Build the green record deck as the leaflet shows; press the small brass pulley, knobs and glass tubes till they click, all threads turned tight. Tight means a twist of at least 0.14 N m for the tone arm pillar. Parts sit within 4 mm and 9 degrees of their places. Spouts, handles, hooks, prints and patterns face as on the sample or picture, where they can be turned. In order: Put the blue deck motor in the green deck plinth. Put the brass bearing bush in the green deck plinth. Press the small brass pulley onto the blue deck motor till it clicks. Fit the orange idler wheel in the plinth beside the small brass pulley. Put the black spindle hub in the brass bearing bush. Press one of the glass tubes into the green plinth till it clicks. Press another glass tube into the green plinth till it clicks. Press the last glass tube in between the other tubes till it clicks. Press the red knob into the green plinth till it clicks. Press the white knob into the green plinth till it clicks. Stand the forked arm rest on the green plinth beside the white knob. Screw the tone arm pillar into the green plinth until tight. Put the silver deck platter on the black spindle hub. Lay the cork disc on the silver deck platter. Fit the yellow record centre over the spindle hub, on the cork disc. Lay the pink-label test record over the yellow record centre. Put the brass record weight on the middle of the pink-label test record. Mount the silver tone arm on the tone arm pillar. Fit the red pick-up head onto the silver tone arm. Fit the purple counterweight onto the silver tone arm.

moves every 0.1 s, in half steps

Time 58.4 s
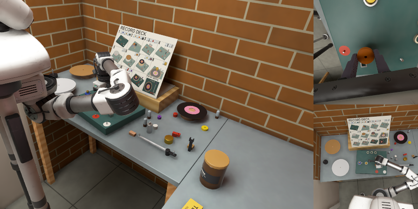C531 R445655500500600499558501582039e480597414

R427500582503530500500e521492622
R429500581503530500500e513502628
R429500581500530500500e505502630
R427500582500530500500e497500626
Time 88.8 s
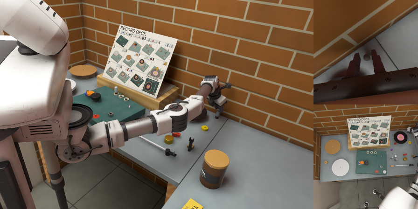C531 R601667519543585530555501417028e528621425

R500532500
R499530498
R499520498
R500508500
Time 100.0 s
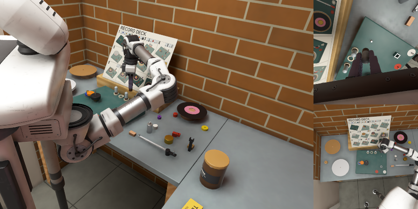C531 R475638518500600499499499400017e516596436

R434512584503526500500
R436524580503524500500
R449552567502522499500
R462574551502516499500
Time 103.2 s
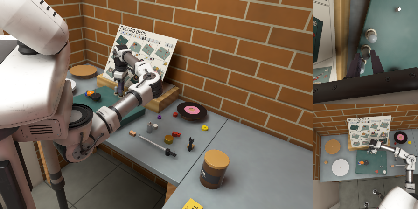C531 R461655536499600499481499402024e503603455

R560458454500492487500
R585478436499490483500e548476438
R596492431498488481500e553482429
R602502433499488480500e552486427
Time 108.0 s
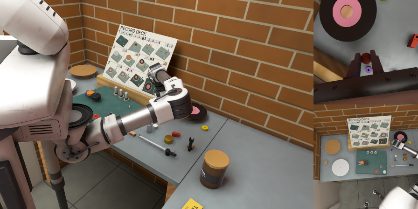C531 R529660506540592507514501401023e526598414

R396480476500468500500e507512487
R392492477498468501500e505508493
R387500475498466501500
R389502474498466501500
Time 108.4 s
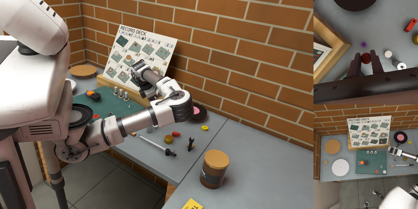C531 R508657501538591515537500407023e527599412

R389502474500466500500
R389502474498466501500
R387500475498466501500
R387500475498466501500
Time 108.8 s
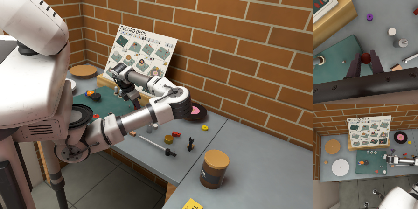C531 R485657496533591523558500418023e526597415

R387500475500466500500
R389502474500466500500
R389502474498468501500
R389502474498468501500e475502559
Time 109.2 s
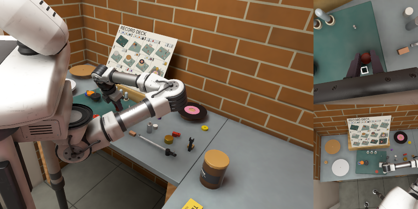C531 R463657491527591530575499434023e522595423

R389500474498466501500e477532573
R393502476501468502500e472534574
R415508481501474502500e471518559
R442512485500482500500e474504541
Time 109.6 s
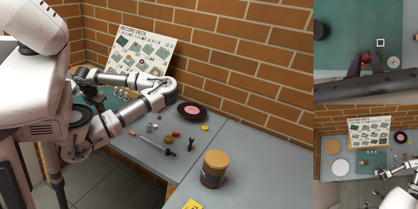C531 R442658486520591536588500452023e516599437

R470510491
hold
hold
hold
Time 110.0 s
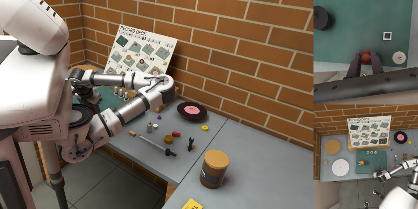C531 R438659485518592536589500455023e514599440

R501508502
R501518502
R500522500
R500518500
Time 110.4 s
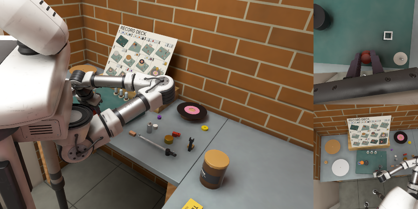C531 R438662485518592536589500455023e515600441

R500518500
R500518500
R500518500
R502520499
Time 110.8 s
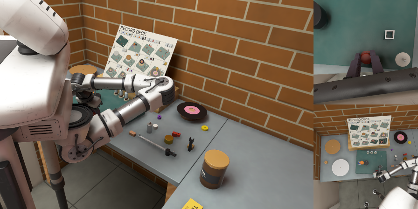C531 R438664485519591536589500455023e515601441

hold
hold
R500508500497500500510
R500500500497500500507
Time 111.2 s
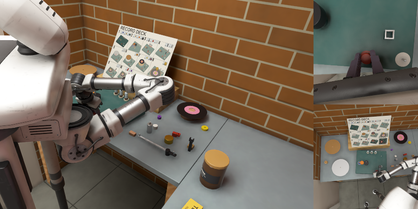C531 R438665485519591536589499455023e514601441

R500498500
hold
hold
hold
hold
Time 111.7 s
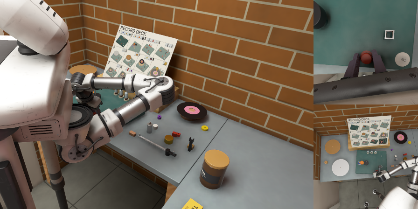C531 R438664485519592535589499455030e514601441

R502476499
R510456500498498501504
R541458500494496502500
R578478501488492504500
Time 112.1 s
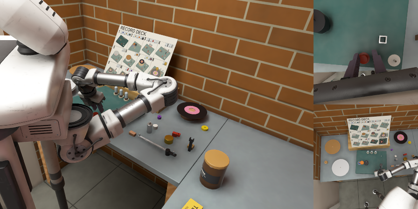C531 R443657485517593533590499457030e517599437

R601492501484490505500e566540403
R608500500484490505500e557546402
R607504499484490505500e547540405
R607504499484490505500e536536414
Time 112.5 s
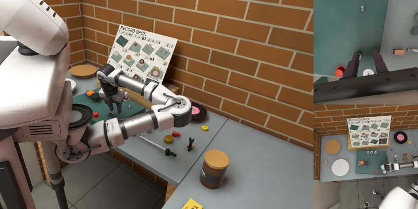C531 R465657485510597523593499464034e528608417

R608502500484488505500e526532425
R608502500484488505500e520530435
R608502500485490504500e513526449
R607502499484490503500
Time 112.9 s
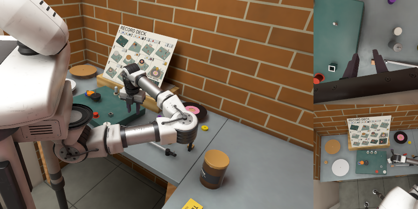C531 R487658485505599513596499471034e533614403

R607504499483488504500
R605508500484488505500
R597526499485490504500
R583544497487492503500
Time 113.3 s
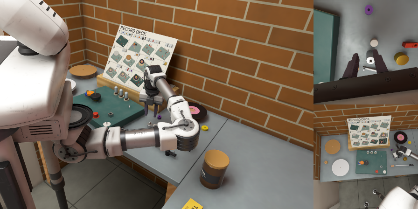C531 R507661484500600502598500479034e534617398

R553554498
R526552500497498500500
R506532501
hold
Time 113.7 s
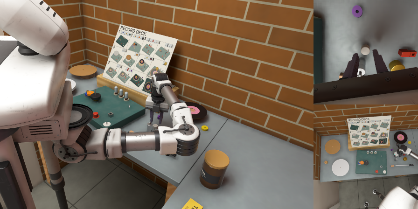C531 R512669484500600500598500480034e534621397

R498500501
hold
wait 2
R500514500
R500528500
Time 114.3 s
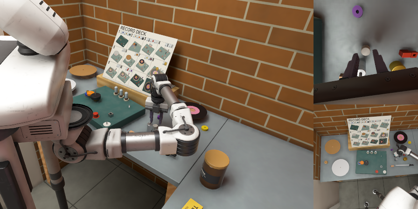C531 R512671484500600500598500480034e534622397

R500534500
R500528500
R500524500
R500522500
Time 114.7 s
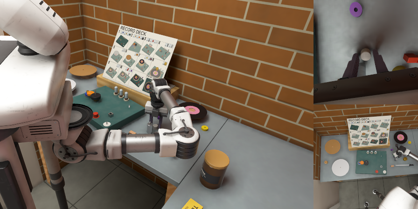C531 R512677484500600500598500480034e534624396

R500514500
R500506500
hold
R500500500500500500466
hold
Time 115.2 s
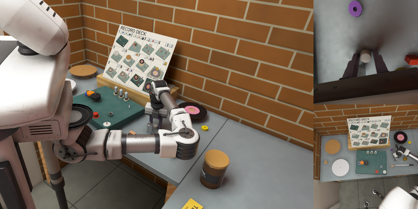C531 R512678484500600500598500480034e534625396

hold
hold
hold
hold
R500476500e500496500
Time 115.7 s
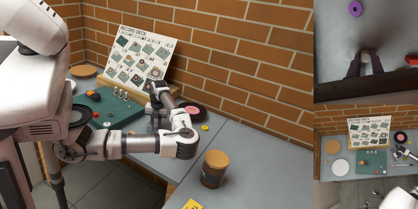C531 R512678484500600500598500480024e534625396

R500448500
R490418498500498500500
R475406495
R449414487500494500500e494438502
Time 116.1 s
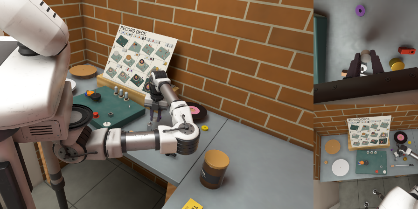C531 R510664484500600500598500481024e534619397

R424434479500490500500e490430503
R405462474500486500500e491446505
R395484472498486501500e493472516
R391496473498486501500
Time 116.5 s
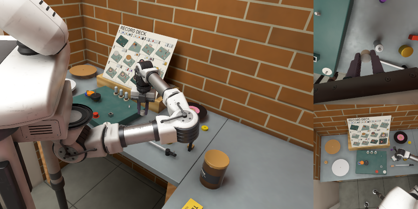C531 R492655479501600500599499490024e532608399

R391500473498486501500
R389500471500486503500
R389502471500486503500
R392502471500486500500
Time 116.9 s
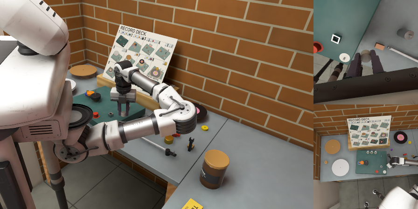C531 R470655473500600500600500499024e530605406

R398506472500488500500
R425520481500492500500e487502551
R457534488500494503500e492516535
R483528495
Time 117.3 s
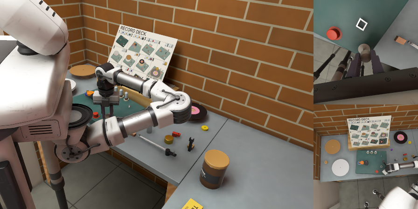C531 R454658469501600500600499506024e528604417

hold
hold
hold
hold
hold
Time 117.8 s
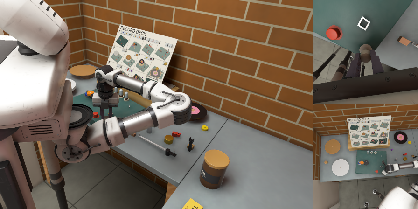C531 R454660469500600500600500507024e528604417

R500510500
R500518500
R500522500
R498520501
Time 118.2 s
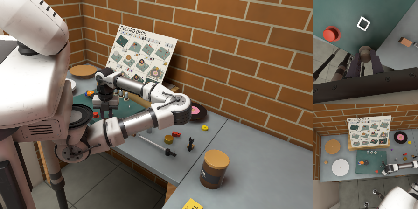C531 R454663469500600500600500506024e528605417

R498518501
R500518500
R500518500
R500518500
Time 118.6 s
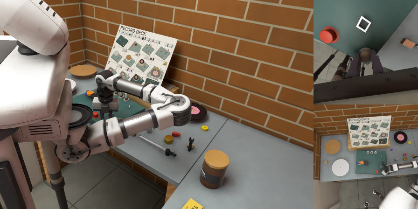C531 R454666469500600500600500507024e528607417

hold
R500518500
R500518500498500501500
hold
R500516500498500501510
R500508500498500501506
R500500500
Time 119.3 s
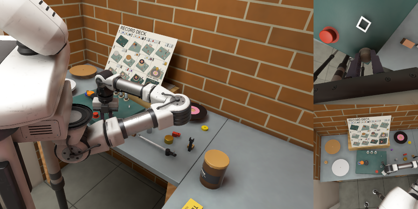C531 R454666469501600500600499507024e528606418

R500498500
hold
hold
hold
hold
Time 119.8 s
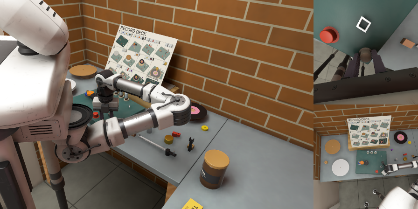C531 R454665469500600499600500507030e528606418

hold
R503474500
R513452497500496500491
R548456489500488500500
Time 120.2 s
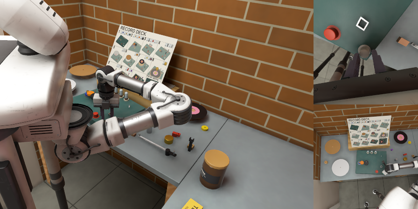C531 R455659469500600499600500509029e528604416

R586476482500478500500e527528416
R609490476500472500500e531544395
R614496475500470500500e524544393
R612498474500470500500e514536396
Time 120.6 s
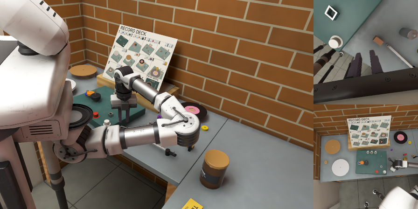C531 R477657464499600499596501527021e533611397

R612498474502470499500e501508396
R615498474500470497500e496502403
R615498474500468497500e490490411
R615498474500468500500e486490419
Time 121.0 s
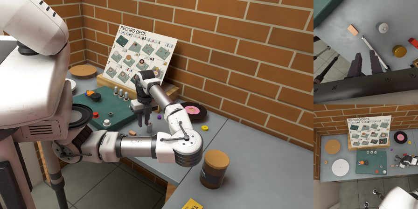C531 R500657459500600500588500547021e532613377

R615498474500470500500
R612498474500470500500e486498444
R612498474499470498500e485486453
R614498475500470497500e487490462
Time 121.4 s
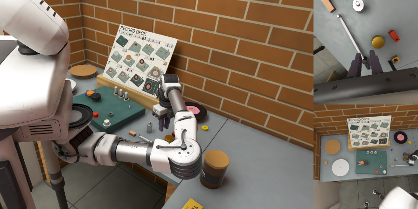C531 R523656453499600500576501565021e529612364

R614498475500468497500
R612498474500468500500
R610498473500470500500
R590498478500476500500
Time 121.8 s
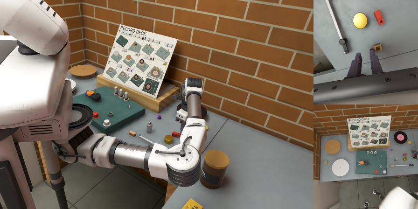C531 R546655448499600500561500579021e528613360

R567500484500482497500e497492497
R536500494500490497500e498488501
Re498490501
hold
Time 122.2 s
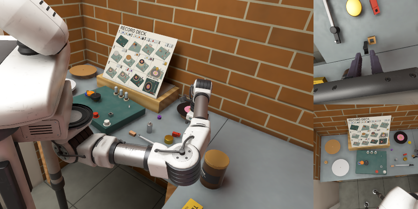C531 R552655446500600500556500583021e528612360

R500500500500500500500
hold
R500504500
R498518501
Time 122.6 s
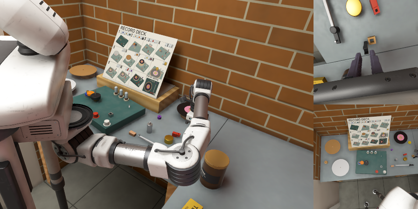C531 R552656446500600500556500583021e528612360

R498532501
R500538500
R500534500
R500530500
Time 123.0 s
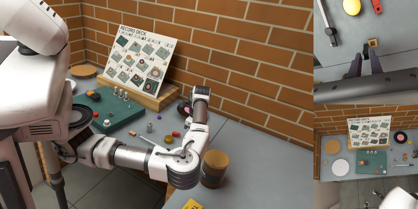C531 R552663446500600500556500583021e528616359

R500528500
hold
R500506500
hold
R500500500500500500479
hold
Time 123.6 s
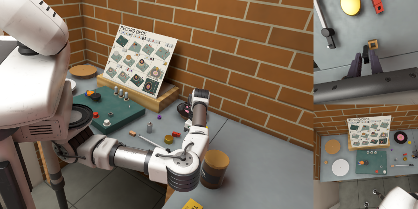C531 R552666446500600500556500583021e528617359

hold
hold
hold
hold
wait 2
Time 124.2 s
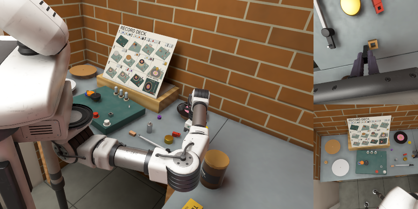C531 R552666446500600500556500583011e528617359

R500476500
R494452502
R470438514500502500500
R440442525
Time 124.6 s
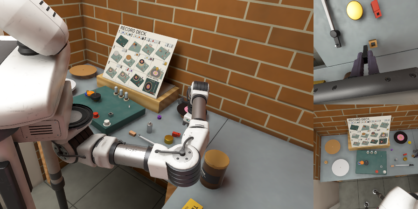C531 R548657448500600501557500582011e528613360

R417460534500502500500
R403478540500502500500
R397490542500504500500
R396492543501504502500
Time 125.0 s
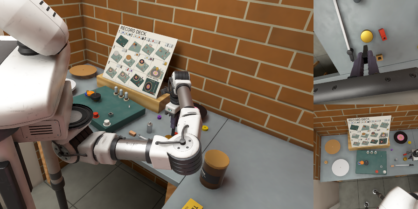C531 R529652456501600500558499581011e529608365

R395492541501504502500
R395492541500504503500
R396492543
R396492543500504500500
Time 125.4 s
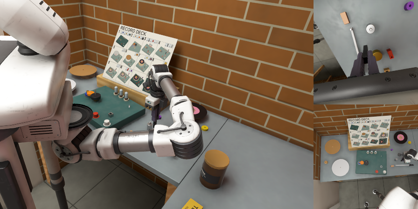C531 R508651465500600500560500580011e530604375

R397492542500504500500
R396492540501504502500
R397490542
R396490543501504502500
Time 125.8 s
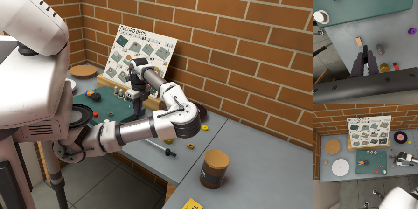C531 R487649473500600500562500578011e530598391

R396492543500504500500e486478594
R396492540500504500500e486504604
R397492542e482508605
R402492541501504502500
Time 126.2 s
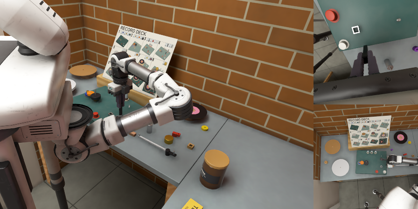C531 R466647482500600500564500577011e526596411

R417494534
R439496523e478500559
R467498514e490512536
Re497510515
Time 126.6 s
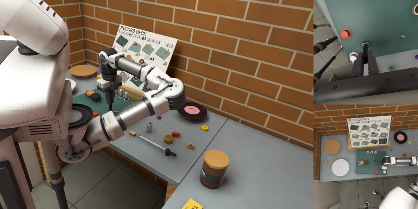C531 R455646486500600501565500576011e522595424

hold
hold
R502508499
R502518499499500498500
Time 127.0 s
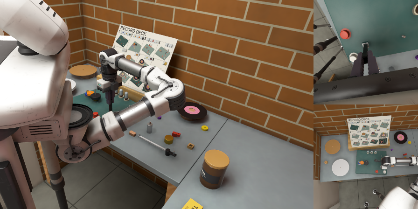C531 R455647486500600501565500576011e522595424

R500522500
R500518500
R500516500
R500516500
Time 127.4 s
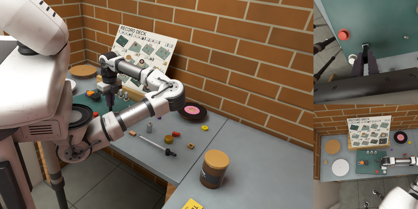C531 R455651486501600500565500576011e522597425

R500520500
R500522500
R500522500
R500520500
